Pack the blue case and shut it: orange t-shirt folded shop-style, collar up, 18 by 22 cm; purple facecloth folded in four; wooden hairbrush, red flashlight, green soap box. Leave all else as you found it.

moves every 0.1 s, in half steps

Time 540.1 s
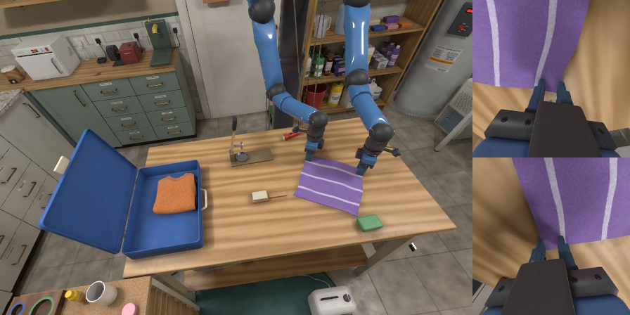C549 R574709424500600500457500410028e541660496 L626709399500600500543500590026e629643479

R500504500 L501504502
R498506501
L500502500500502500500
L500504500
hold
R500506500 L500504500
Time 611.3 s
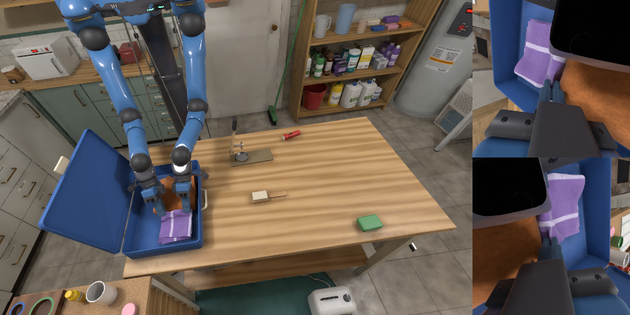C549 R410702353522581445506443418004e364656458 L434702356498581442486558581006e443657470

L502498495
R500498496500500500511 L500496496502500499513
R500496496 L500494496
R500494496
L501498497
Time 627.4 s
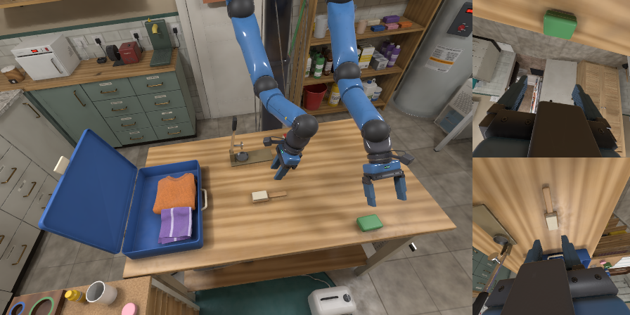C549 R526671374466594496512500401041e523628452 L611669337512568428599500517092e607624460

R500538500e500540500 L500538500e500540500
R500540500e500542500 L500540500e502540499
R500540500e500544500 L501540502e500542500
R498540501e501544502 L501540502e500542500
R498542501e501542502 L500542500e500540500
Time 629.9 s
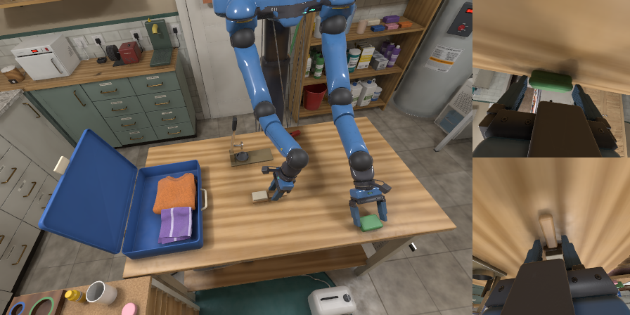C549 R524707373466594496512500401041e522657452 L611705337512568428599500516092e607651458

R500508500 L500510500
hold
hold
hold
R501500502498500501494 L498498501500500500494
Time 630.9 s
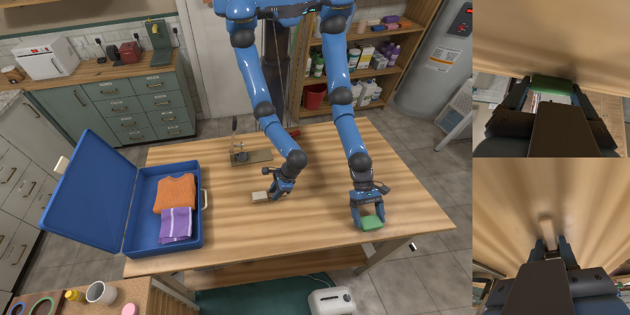C549 R524708373466594496512500401028e522658453 L611707337512568428599500516082e607650457

hold
hold
R500500500500500500494 L500498500500500500494
hold
R501500502500500500495 L500498500500500500494
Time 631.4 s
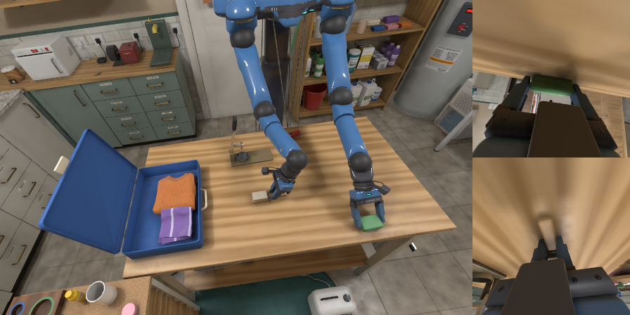C549 R524708373466594496512500401022e522658453 L611707337512568428599500516081e607650457

hold
hold
R500500500
R500500500500500500504
hold
hold
L500500500
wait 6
R499500498
hold
hold
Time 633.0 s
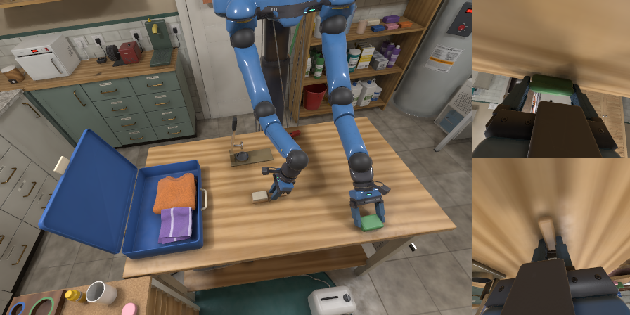C549 R524708373466594496512500401021e522657452 L611707337512568428599500516081e607650457

hold
R500498500 L500496500
R500492500e500492500 L500490500e500490500
R498480501e500480500 L498478501e499476498
R499468503e500468500 L498466501e500466500
R501458502e500462500 L499458503e500462500
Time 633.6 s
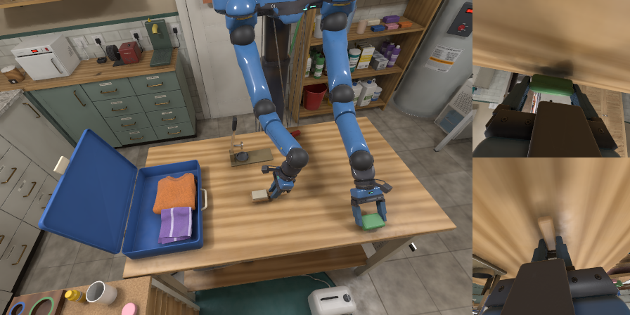C549 R524704373466594496512500401021e522653452 L611702336512568428599500516081e607645457

R501450502e500458500 L501452502e501462502
R500446500e500458500 L501448502e501464502
R500450500e500458500 L501450502e501464502
R500456500e500458500 L500456500e500460500
R498458501e500460500 L498460501e500460500
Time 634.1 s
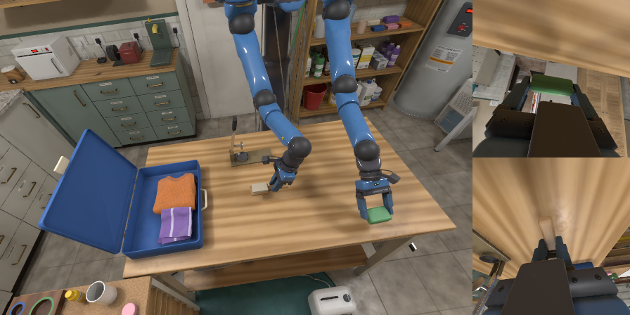C549 R524691373466594496512500401021e522642452 L611689336512568428599500516081e607635458

R498462501e500460500 L499460503e500460500
R501458502e500458500 L499456503e500458500
R501454502e500458500 L501454502e500456500
R500454500e500458500 L500456500e500456500
R498460501e500460500 L500460500e501458497
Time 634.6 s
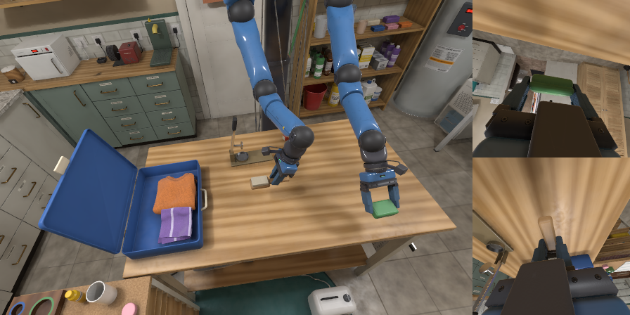C549 R524679373466594496512500401021e522630452 L611677336512568428599500516081e607623458

R500460500e500460500 L500460500e500460500
R501460502e500460500 L499458503e500462500
R501456502e500458500 L499456503e500460500
R501458502e500458500 L499458503e499456498
R500456500e500458500 L500456500e501456497
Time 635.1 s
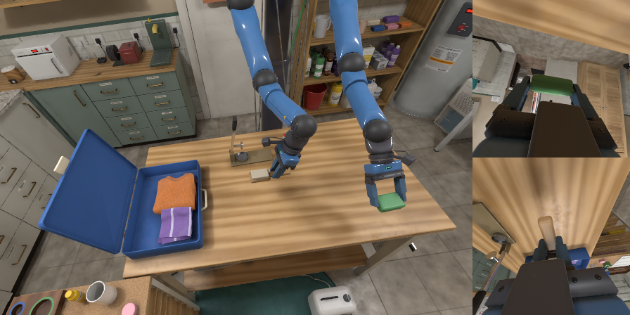C549 R524668373466594496512500401021e522618452 L611666337512568428599500516081e607611458

R498458501e500460500 L500458500e502458499
R498460501e500460500 L501460502e500458500
R500462500e500458500 L501460502e500456500
R501466502e500458500 L500464500e501452497
R501474502e500468500 L498474501e500460496
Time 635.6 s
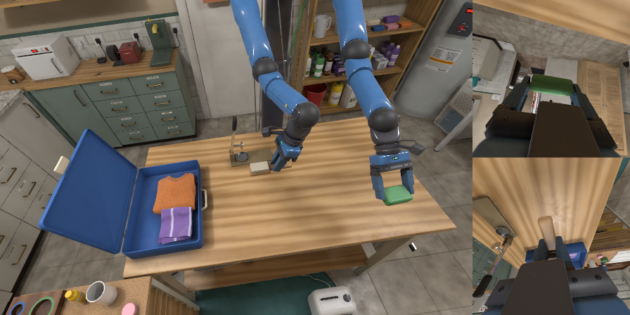C549 R524657373466594496512500401021e522607452 L611655336512568428599500516081e607599457

R501484502e500484500 L498484501e499480498
R500494500
hold
hold
hold
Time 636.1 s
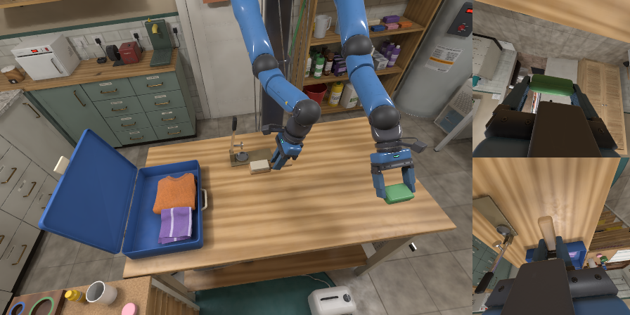C549 R524656373466594496512500401021e522604452 L611654336512568428599500516081e607597457

hold
R504494495500486500500 L493490504
R510492490500472500500 L486486508
R512492489500466500500 L484486509500502500500
R511492487500466500500 L484486509
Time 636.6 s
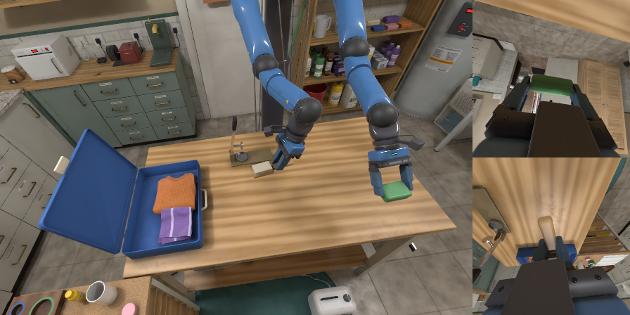C549 R526655371467594490529500404021e523605453 L609652338511568428599500515081e606600459

R511494487500466500500 L483484507
R513494486500466500500 L483486507
R513492486498468501500 L483484507500502500500
R514490488498468501500 L483484507
R514492488500466500500 L483486507
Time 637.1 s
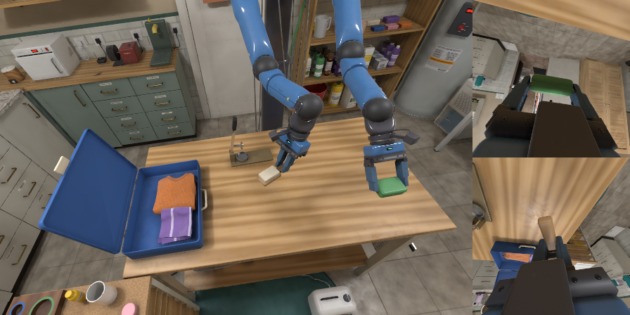C549 R530653367472594480558500418021e523607455 L604648339510568428599500514081e604603462

R514494488500466500500 L484486509
R512494489499468498500 L484484509500502500500
R512494489499468498500 L483484507
R513492486500466500500 L483484507
R514492488500466500500 L483486507
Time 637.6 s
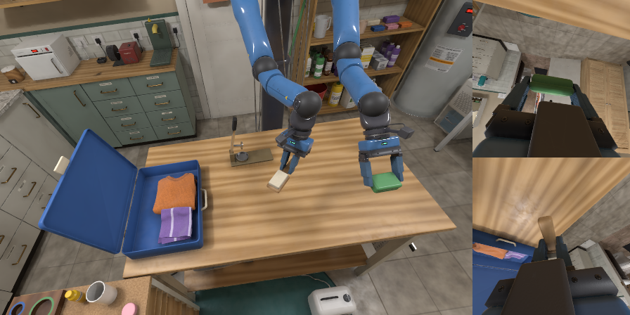C549 R533651363480594472581500441021e522608455 L600644341510569428599500513081e602605463

R514492488500468500500 L483486507
R512492489500468500500 L484486509500502500500
R512492489500466500500 L483484507
R514492488500466500500 L483484507
R514492488500468500500 L483484507
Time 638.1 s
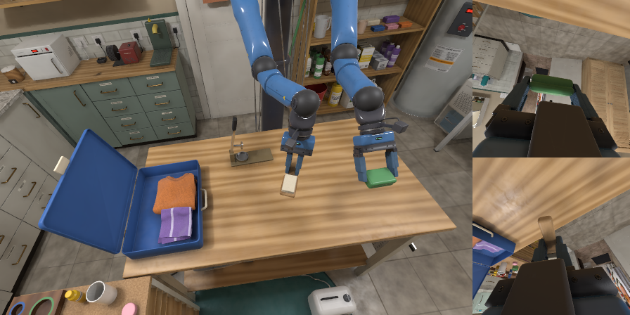C549 R537650360490594468595500470021e522607455 L595640343509569428599500512081e600607465

R515494489499468498500 L483486507500502500500
R515494489499466498500 L483486507
R513492490500468500500 L484486509
R509494495498482501500
R502496499 L497496502
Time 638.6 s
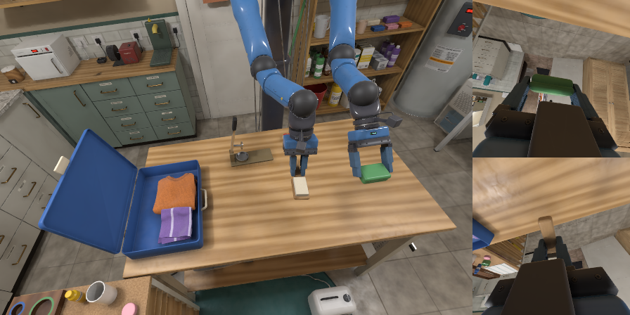C549 R540648357499594466600500497021e521606453 L591637345508569428599500512081e598608466

R501498502500500500500
R500498500
hold
hold
B500497500
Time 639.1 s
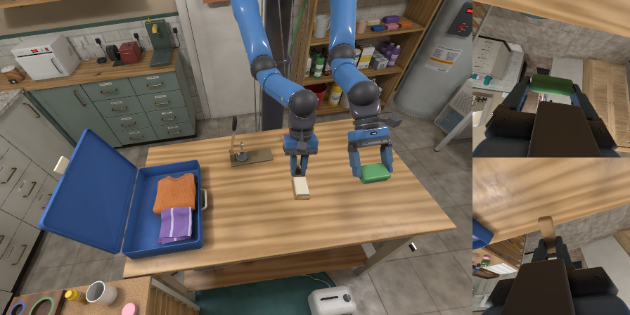C549 R541648357499594466600500497021e521606453 L591637345508569428599500512081e598607466

B500491500
B499484500
L494498501 B499479500
B499473500
B499467500
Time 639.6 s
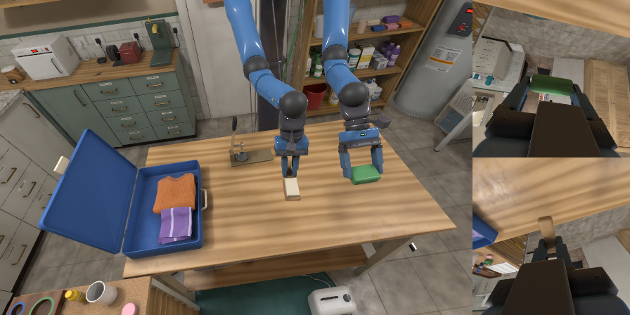C549 R533648356499594466600500497021e511606452 L584637344508569428599500512081e589608465

B499462500
B499458500
B499453500
B499449500
B499446500
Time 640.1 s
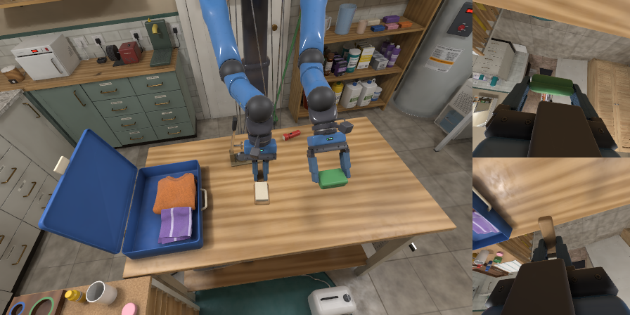C549 R507648354499594466600500497021e487606450 L558637342508569428599500512081e564608463

B498443500
B498440500
B498439500
B498438500
B498437500
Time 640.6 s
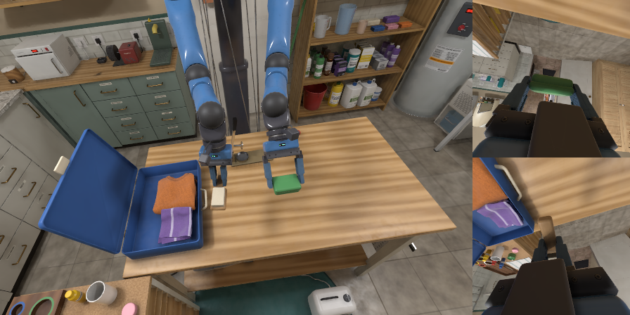C549 R473648351499594466600500497021e454606447 L524637339508569428599500512081e531608460

B499437501
B499439501
B498440500
B498442500
B499444500
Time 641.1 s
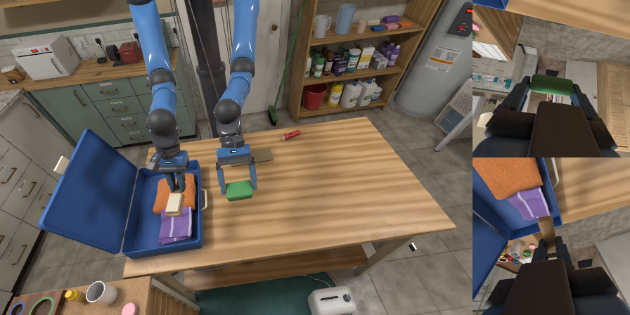C549 R439649347499594466600500497021e420606444 L490637336509569428599500512081e497608457

B499448500
B498452500
B498456500
B499460500
B500466500
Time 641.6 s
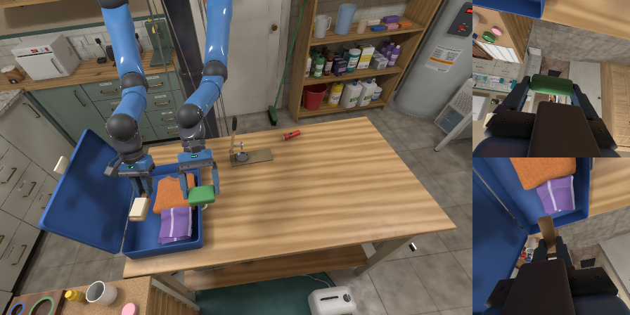C549 R413648345499594466600500497021e394606442 L464637333509569428599500512081e471608454

B499471500
B499477500
B500482500
B500489500
B499495500
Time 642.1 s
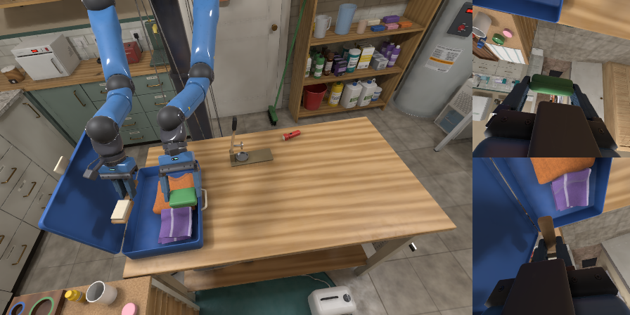C549 R402648344499594466600500497021e382606440 L452637332509569428599500512081e460608453

hold
hold
hold
hold
hold
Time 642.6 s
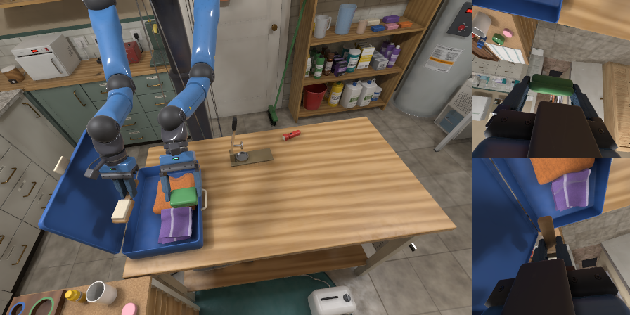C549 R402648344499594466600500497021e382606441 L453637333508569428599500512081e459608453

hold
R498504501 L498502501
R501512502e500514500 L501512502e500514500
R504524503e500530500 L503526501e500530500
R503536501e500540500 L503538501e500540500
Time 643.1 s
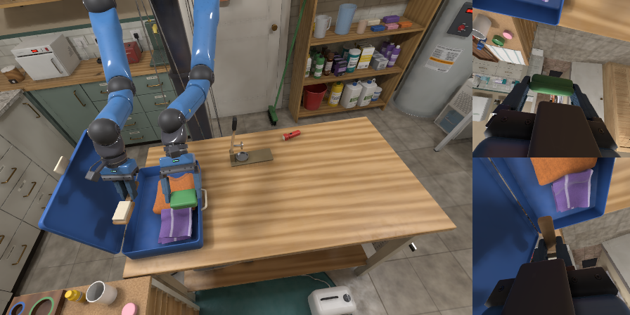C549 R402652344499594466600500497021e382609441 L452641333508569428599500512081e459611453

R500546500e500542500 L500544500e500542500
R497552499e498542501 L498550501e501542502
R498546501e500540500 L498546501e500540500
R499538503e500540500 L499538503e500540500
R501536502e500540500 L501536502e500540500
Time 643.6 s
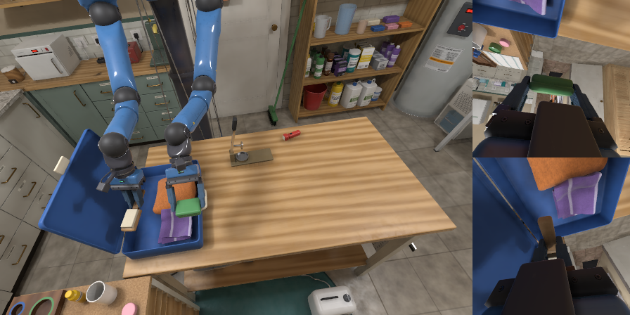C549 R402665344499594466600500497021e382621441 L452653332509569428599500512081e459622453

R501534502e500540500 L501536502e500540500
R500536500e500540500 L500536500e500540500
R500538500e500540500 L500538500e500540500
R500540500e500540500 L498540501e500540500
R500538500e500540500 L499538503e500540500
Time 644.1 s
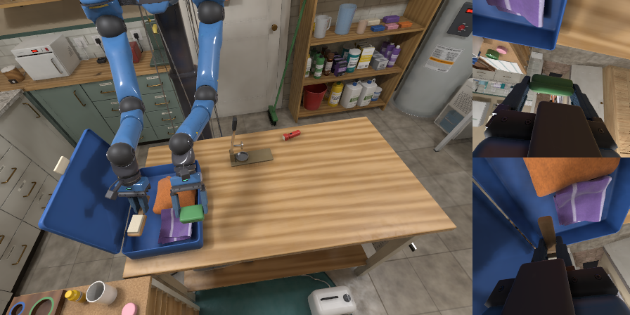C549 R402674344499594466600500497021e382632441 L452663332508569428599500512081e459633453

R499538503e500540500 L501538502e500540500
R499536503e500540500 L501536502e500538500
R501538502e500538500 L500536500e500538500
R500536500e500538500 L500536500e500538500
R500534500e500538500 L500534500e500540500
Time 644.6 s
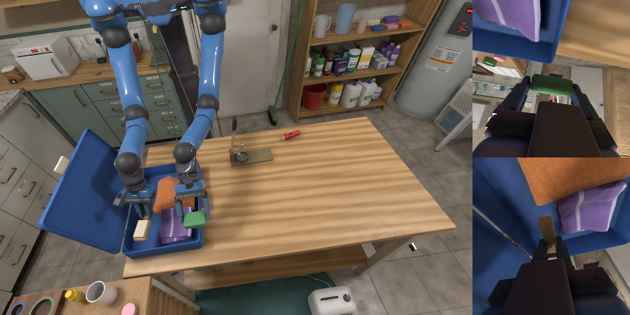C549 R402687344499594466600500497021e382643441 L452675332508569428599500512081e459644453

R500526500e499538498 L499526503e500540500
R500516500e501528497 L499516503e499530498
hold
R499500503 L500498500
R499500503
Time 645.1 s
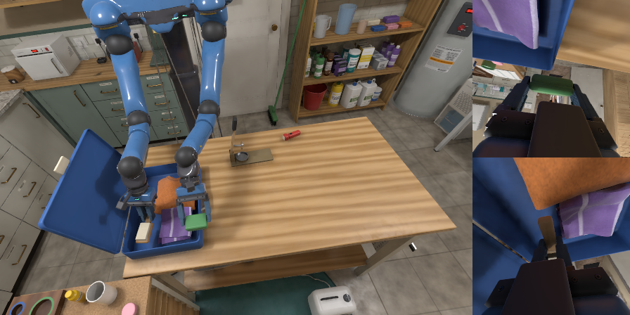C549 R402691344499594466600500497021e382648441 L452679332508569428599500512081e459650453

hold
hold
R490508494499500503500
R482518489500498504500
R480522488500498504500
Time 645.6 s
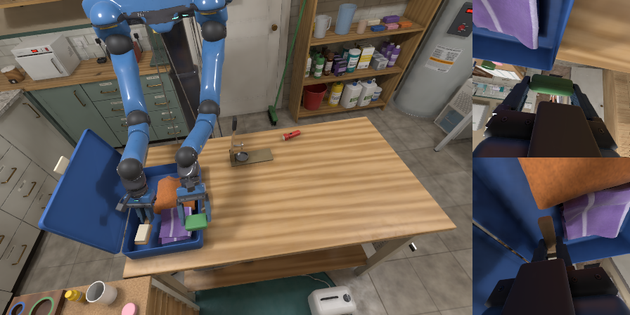C549 R400693343498594466600502498021e381647440 L452680332508569428599500512081e459650453

R482522492499498503500
R485524494499498503500
R488528495499500503500
R490530499499500503500
R493528499499500503500
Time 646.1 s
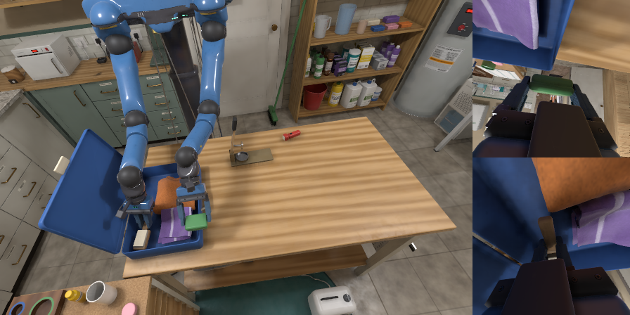C549 R396700341495594466600505499021e380647439 L452680332508569428599500512081e459650453

R496518500
hold
R500498500
hold
hold
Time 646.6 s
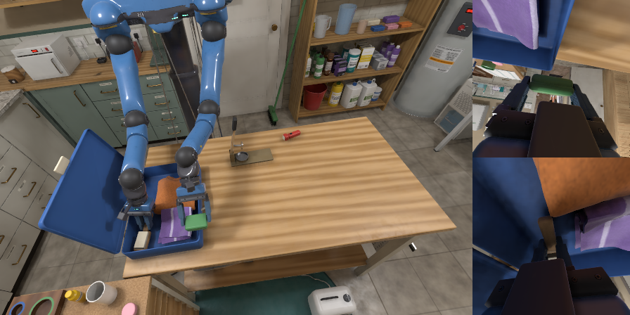C549 R395703341495594466600505499021e380647439 L452680332508569428599500512081e459650453

R498504501
R498508501
R496510500
R497508499
R498506501
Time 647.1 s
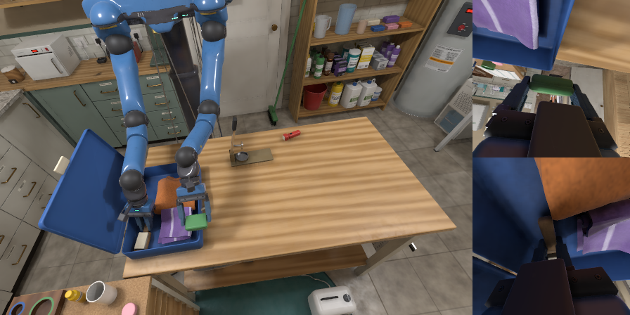C549 R395705341495594466600505499021e380647439 L452680332508569428599500512081e459650453

R498506501
R500506500
R500504500
R501504502
hold
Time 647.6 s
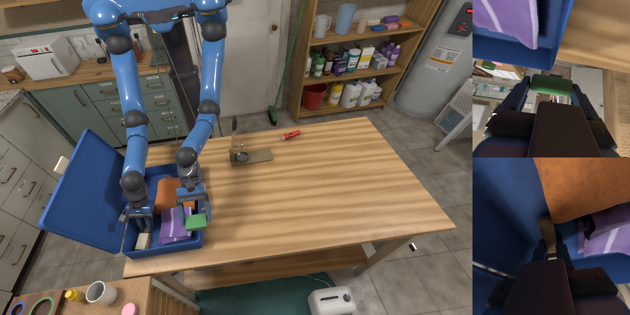C549 R395707341495594466600505499021e380647439 L452680332508569428599500512081e459650453

R500502500
R500502500
hold
hold
R498502501502500499512
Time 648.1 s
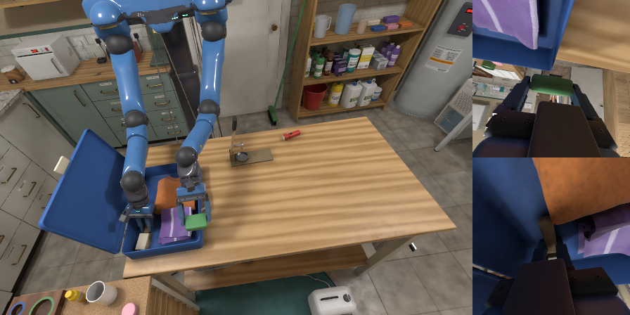C549 R395707341495594466600505499021e380647439 L452680333508569428599500512081e459650453

hold
hold
hold
R500500500
hold
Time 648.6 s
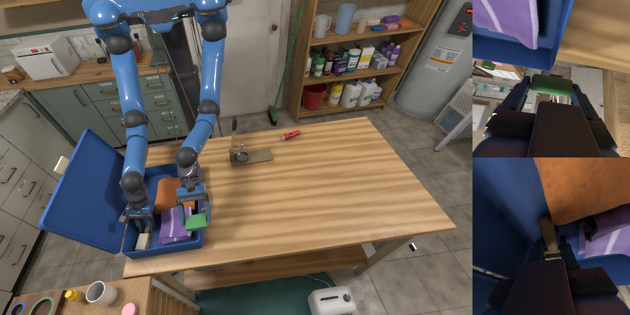C549 R394708341495594466600505499033e379646439 L452680332508569428599500512081e459650453

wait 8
R501498502
hold
hold
hold
R503484505
R503468510
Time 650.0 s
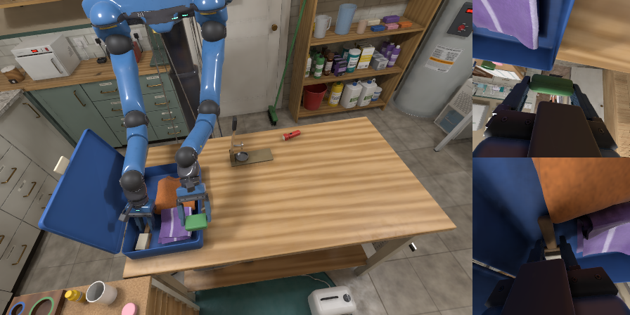C549 R395705341495594466600505499033e380647439 L452680332508569428599500512081e459650453

R503462514
R504458516
R505450518497500502500
R507442521494502501500
R509440525493502499500
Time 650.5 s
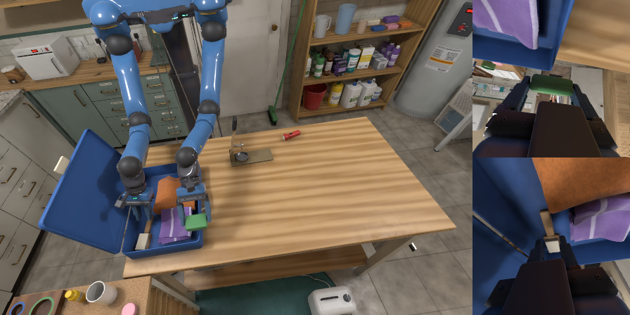C549 R397691346495593463600505498033e380652444 L452680332508569428599500512081e459650453

R509442527491502500500
R503454533489502501500
R500470537489502501500
R498480545490502499500 L498498501500498500500
R495484553491504496500
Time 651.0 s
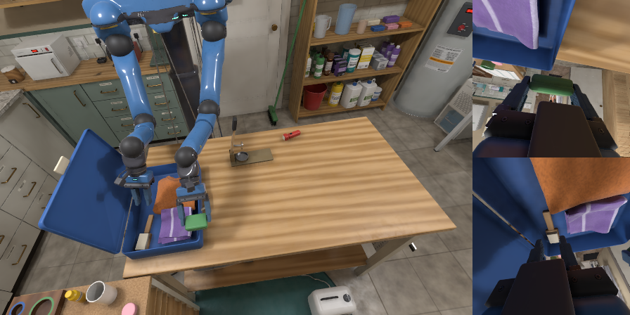C549 R397681357494588454600504495033e380661453 L452680332509569428599500513081e459650453

R495488560491504496500 L492500502
R493490566491504496500 L487500505
R493492568492504498500 L479500507
R493496568492504498500 L473500506
R491500569495504498500 L472500504
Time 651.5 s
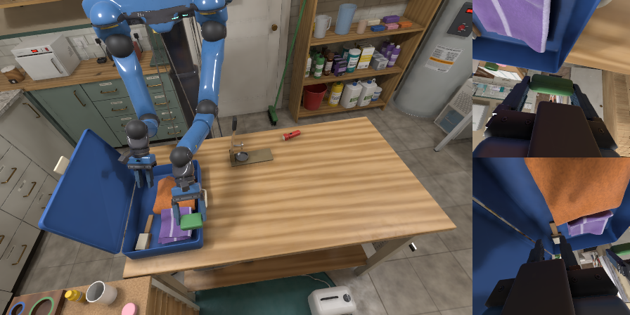C549 R395679375495584446600500491033e377672469 L447680333509569428599500513081e457650454

R490502572496506500500 L471500505
R489502575496506500500 L470502508
R487502579496506500500 L472502507498500501500
R486502581497506502500 L468504504
R487502579497506502500 L464506505
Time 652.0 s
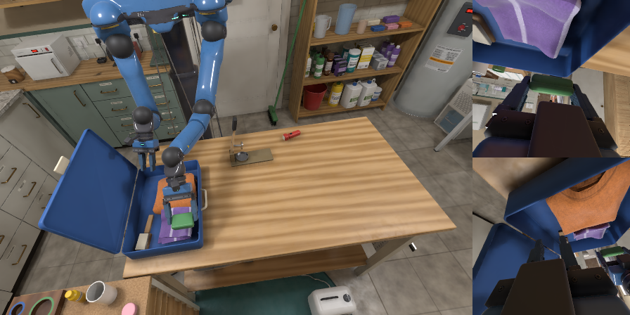C549 R392679397492582443599500486033e373680487 L438681335509568427599500513081e453650454

R487502574498506501500 L461506504
R485504568498506501500 L461508504
R486504561498506501500 L465512504
R486506552500506500500 L468514504
R479508544502506499500 L477514504
